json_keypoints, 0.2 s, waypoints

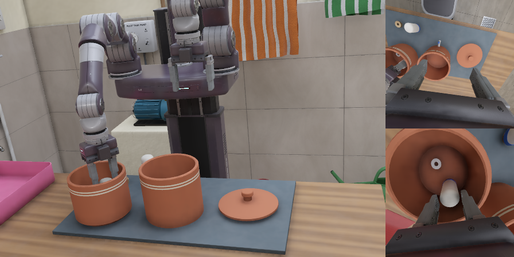R 547 -59 132, -1 0 -100, -76 65 0, 49. L 391 187 359, 1 0 -100, 0 100 0, 94. Base. Camera 1516 558 663, -89 -31 -34, -28 95 -11
{"right": {"points": [547.4, -59.1, 252.4, 572.9, -81.5, 132.2, 520.4, -36.6, 132.5]}, "left": {"points": [390.0, 187.4, 478.8, 390.7, 244.0, 358.6, 390.7, 130.0, 359.0]}, "base": [0.0, 0.0, 0.000]}

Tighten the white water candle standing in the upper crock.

{"right": {"points": [547.2, -59.4, 251.9, 580.1, -67.7, 131.7, 512.8, -51.8, 132.1]}, "left": {"points": [390.8, 186.8, 478.8, 390.7, 243.8, 358.8, 390.7, 129.8, 358.8]}, "base": [-0.1, 0.3, 0.000]}
